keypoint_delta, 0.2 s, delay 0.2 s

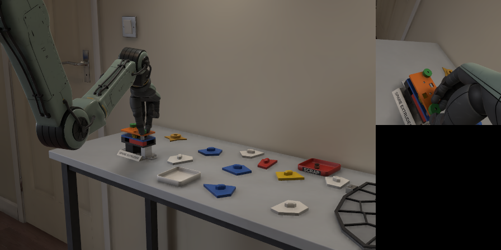R -149 396 1561, 0 100 0, 22 0 98, 15, tips 17 40 148, 30 76 149, 9 73 150, -14 52 68. Camera 499, 0 24 97, 100 1 0

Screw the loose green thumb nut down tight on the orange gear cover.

R498500501497500517505500482t506519494i499494498m499489496r500500500
